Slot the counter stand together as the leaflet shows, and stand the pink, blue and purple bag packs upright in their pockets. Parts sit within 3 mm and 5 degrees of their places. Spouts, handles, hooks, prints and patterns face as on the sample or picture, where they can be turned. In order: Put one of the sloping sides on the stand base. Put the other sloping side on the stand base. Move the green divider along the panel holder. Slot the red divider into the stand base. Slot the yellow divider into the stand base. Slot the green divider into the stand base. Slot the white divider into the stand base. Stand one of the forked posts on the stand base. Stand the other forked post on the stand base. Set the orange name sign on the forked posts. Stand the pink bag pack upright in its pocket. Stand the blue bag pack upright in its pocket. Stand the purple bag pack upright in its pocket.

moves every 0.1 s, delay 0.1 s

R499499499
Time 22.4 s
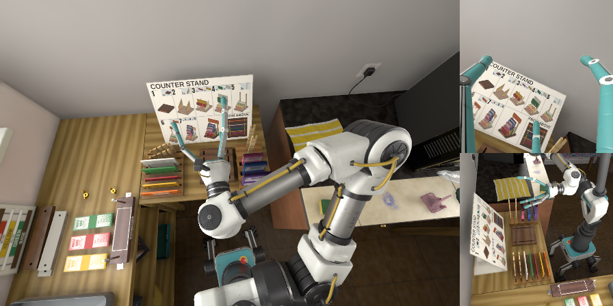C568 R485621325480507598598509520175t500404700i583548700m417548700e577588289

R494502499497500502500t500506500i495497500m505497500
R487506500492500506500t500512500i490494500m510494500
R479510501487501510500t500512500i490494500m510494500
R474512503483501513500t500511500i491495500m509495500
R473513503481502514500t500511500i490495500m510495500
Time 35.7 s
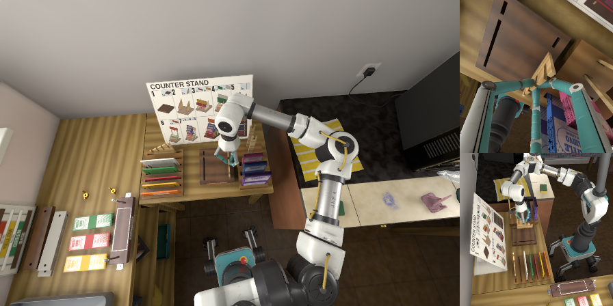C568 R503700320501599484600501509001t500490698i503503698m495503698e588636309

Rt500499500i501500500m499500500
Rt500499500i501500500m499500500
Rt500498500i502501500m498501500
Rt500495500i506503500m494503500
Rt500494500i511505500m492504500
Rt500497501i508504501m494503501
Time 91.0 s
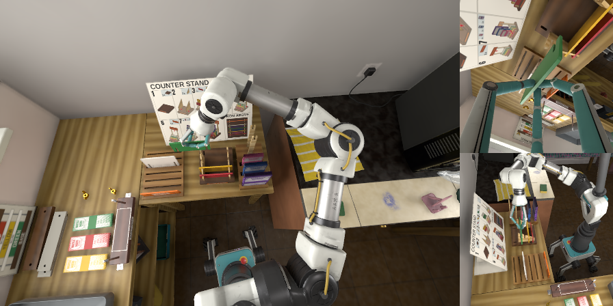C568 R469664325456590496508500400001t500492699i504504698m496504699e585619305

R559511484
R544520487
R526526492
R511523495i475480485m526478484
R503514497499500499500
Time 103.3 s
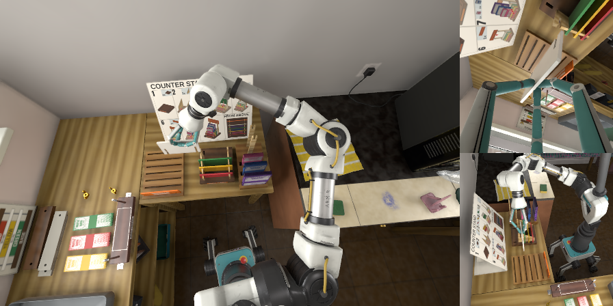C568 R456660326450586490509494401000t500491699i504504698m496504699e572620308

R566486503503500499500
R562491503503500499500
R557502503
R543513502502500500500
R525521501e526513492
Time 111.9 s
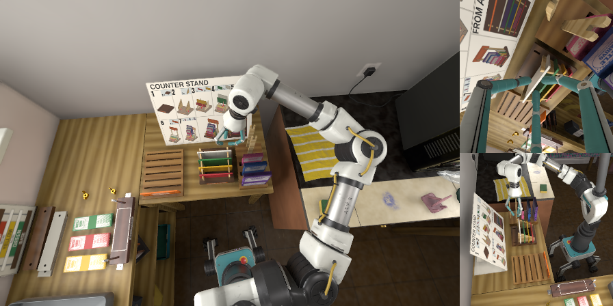C568 R500672335485599498510500400023t500482700i515509700m484509700e591618302

R511477511503499475500
R511478511503500475500
R511478511503500475500e455471496
R511479511503500476500e454468492
R513482511503500476500e456469489
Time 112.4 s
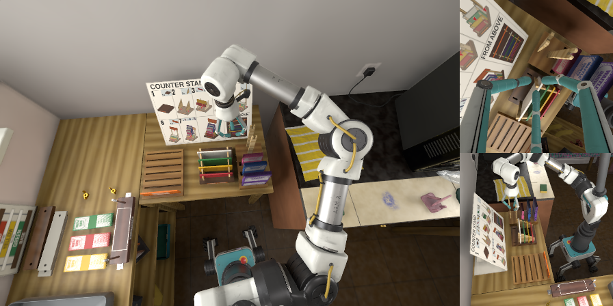C568 R507664340517599501510499401023t500482700i515509700m484509700e576607302

R515487511503500477500e460474489
R516499508502500482500e472483492
R516509506501500488500e485489494
R511511503501500493500e495496497
R506506501e498499499
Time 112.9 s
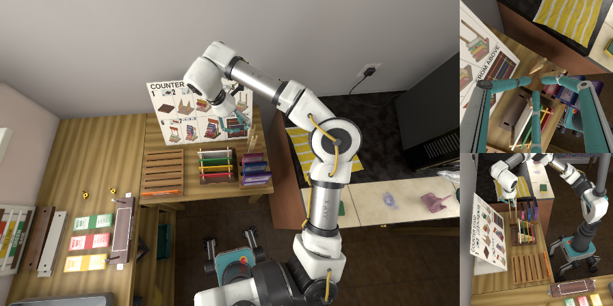C568 R516663345543590504510500400023t500482700i515509700m484509700e563596297

Re499502501
hold
hold
R503507499
R507516499
R512525499
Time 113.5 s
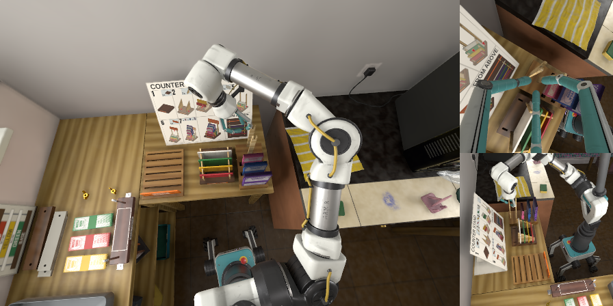C568 R516664345544590504510500401023t500482700i515509700m484509700e563596297

R514529499
R514528499
R513526499
R511524500e512511505
R511523500e510509504
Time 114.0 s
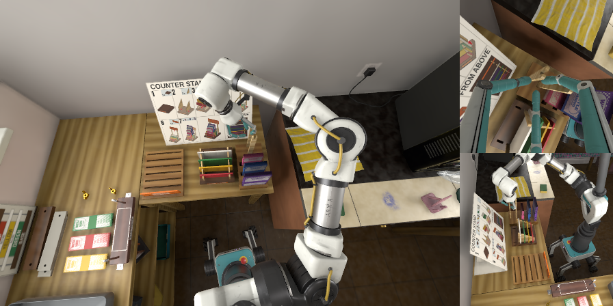C568 R522675345544590504510500401023t500482700i515509700m484509700e568600299

R510521500
R508519499t500503500i498498500m503499500
R506513499t500505500i496497500m505498500
Rt500505500i496497500m505498500
R500500499t500505500i495498500m505497500
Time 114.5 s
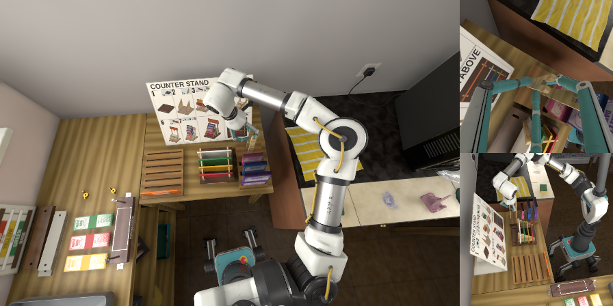C568 R526684346544590504510500401017t500485700i513507700m487508700e572603301

R499498499t500505500i495498500m505497500
Rt500505500i495497500m505497500
Rt500500499i495497500m501499500
Rt500499499i495496499
Rt500503499i498498499m503498499
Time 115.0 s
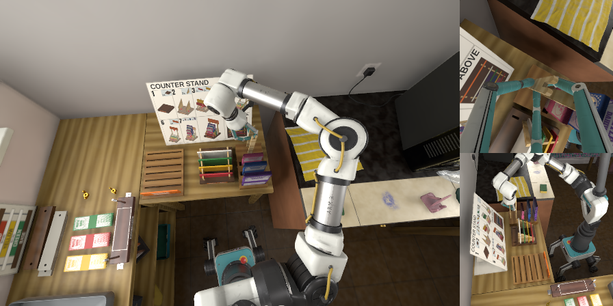C568 R526685346544590504510500401007t500489700i508505700m492506700e572604301

Rt500509498i495496497m508495497
Rt500512497i491494496m512493495
Ri491493495m510492495
Ri491492496
R499492498i492492496m508492496
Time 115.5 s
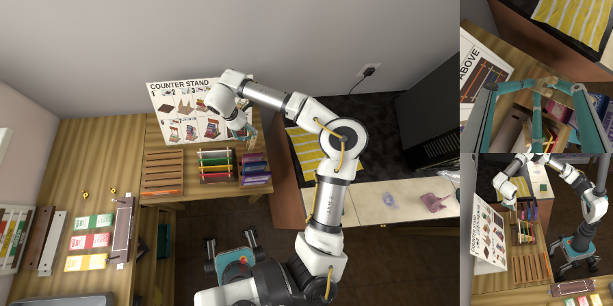C568 R526685346544590504510500401003t500491700i505505699m495505699e572604301

R499481498
R499467498
R498454499500499501500
R495445498499496501500
R490440497499492502500i493491496m507491496
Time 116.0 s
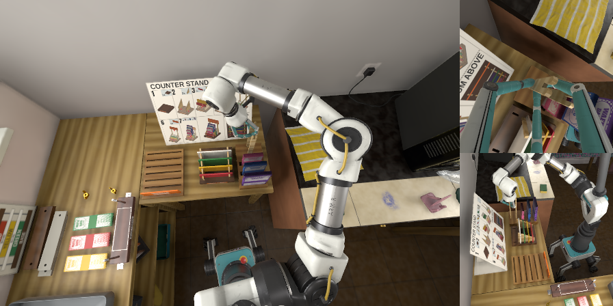C568 R526676346543590504510500401003t500490700i505505699m494505699e572600299

R484443495498487503500e492481488
R479451494498483504500i491493496m510493496e492483489
R476462493497480505500
R474473493498479505500
R474481493498478505500
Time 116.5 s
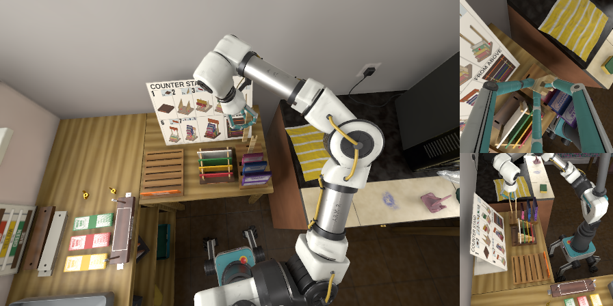C568 R518654345537593510532498405003t500490700i505504699m495505699e569592293

R474487494498478504500
R473491493499478504500
R473494493500477504500
R473497493500477504500
R474498493500477503500
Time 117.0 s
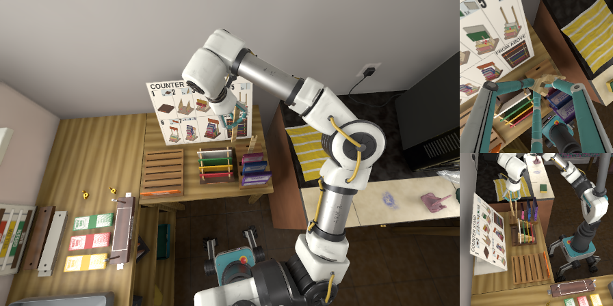C568 R508650343527595518558498418003t500490700i505504699m495505699e569591293

R474499493501478503500
R473499493501477502500
R473499493502477502500e498501501
R473498493502477502500
R473499493503477502500
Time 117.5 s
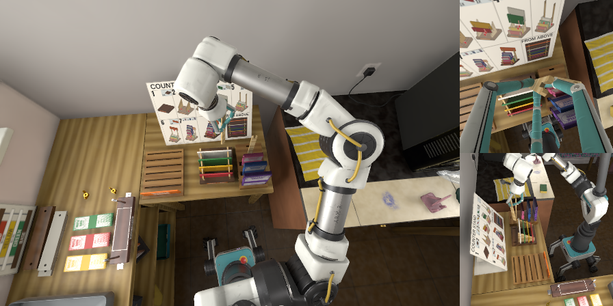C568 R495650341516595527583502444003t500490700i505504699m495505699e568591293

R473499493503478501500
R473502493504478500500
R473504493505478500500
R473508493505477500500
R474513493505477500500
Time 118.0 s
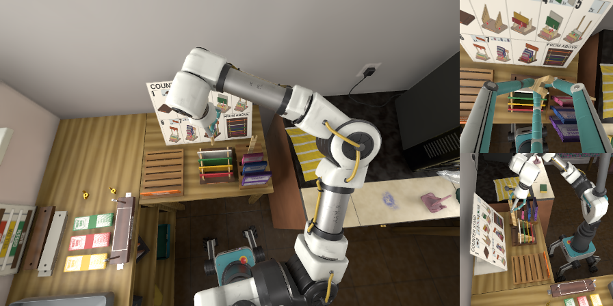C568 R485650339506594534596505471002t500490700i505504699m495505699e566592294

R474522494505478499500
R475533494506479499500e497512509
R478541494506482499500
R484547495504487499500
R490546496503492500500
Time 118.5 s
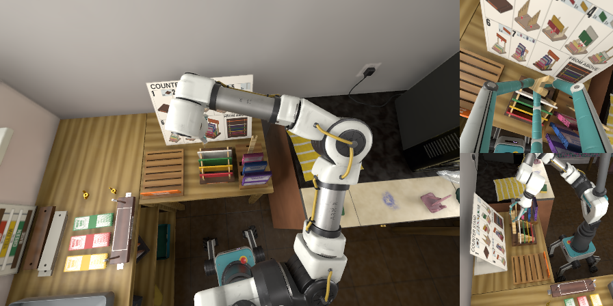C568 R473660338495591542600504502002t500490700i505504699m495505699e565595296

R495541498501496500500
R498529498
R499516498
hold
hold
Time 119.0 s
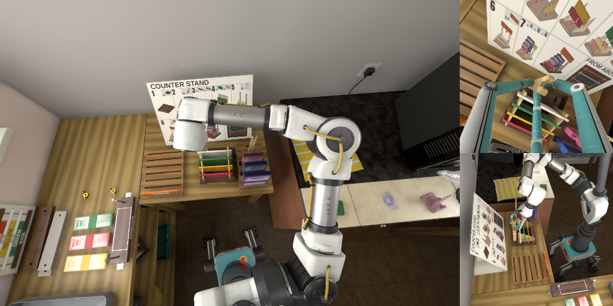C568 R471676337492590543599504510002t500490700i505504699m495505699e565601300

Rm509492496
hold
R499499499
R498502498
R497506498
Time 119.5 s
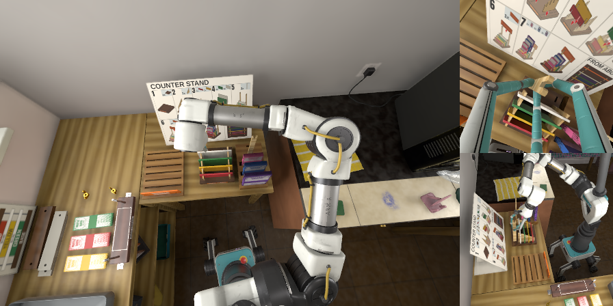C568 R471677337492590543599504509002t500490700i505504699m495504699e565601300

R497507498
R498507499
R499505499
R499505499
R499505499
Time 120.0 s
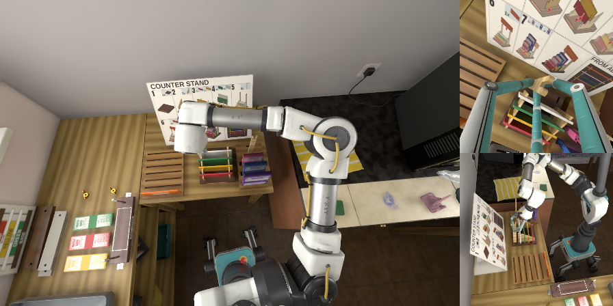C568 R470680337493590543599504509002t500490700i505504699m495504699e564602301

R499505499
R500504499
R500503499
hold
hold
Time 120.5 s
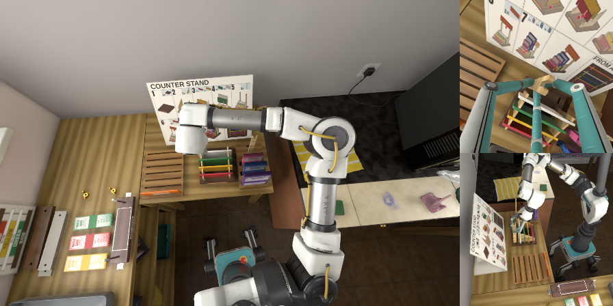C568 R470681337492590543599504509002t500490700i505504699m495504699e564603302

hold
R501504500t500515494i485489492m514488492
R502508502499501501500t500520491i478485488m521484488
R502511502m521484488
R501512501t500520492m522486489
R500509499
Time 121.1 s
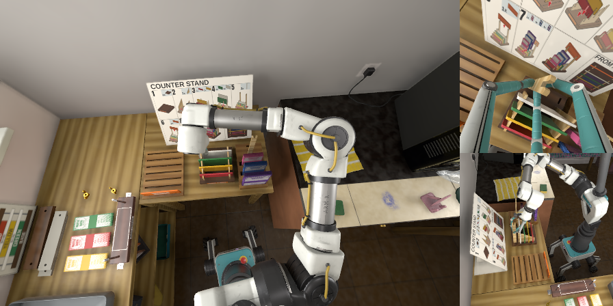C568 R471684338492590542600505509001t500491699i504504698m496504698e564604302

hold
hold
hold
R499501499e500500500
R498500499t500515495i483489492m516489492e499498499
R498499499t500505499i494496498m505496498e499498499
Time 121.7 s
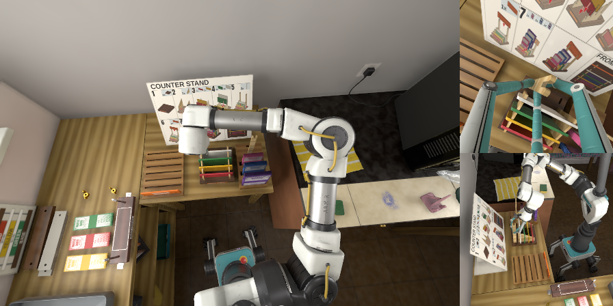C568 R471685338492590543600505508001t500491699i504504699m496504698e565605303

R499499499t500499500i501500500m499500500e499500500
R499499499t500499500i501501500m499501500e500502501
Rt500499500i501501500m499501500
Rt500499500i502501500m498501500
Rt500495500i506503500m493503500
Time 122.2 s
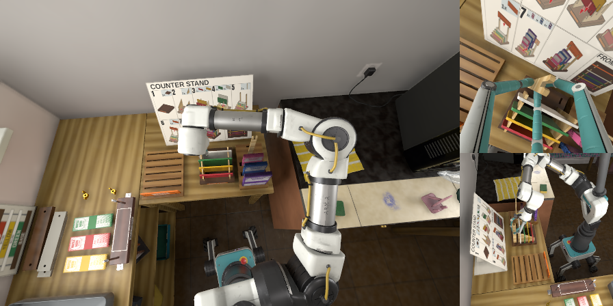C568 R471684337492590542600505508006t500488699i507506699m494506699e564604301

Rt500492500i509504500m490504500
Rt500495500i507503500m492503500
hold
R500497498t500501500i501500500m499499500
R501488494
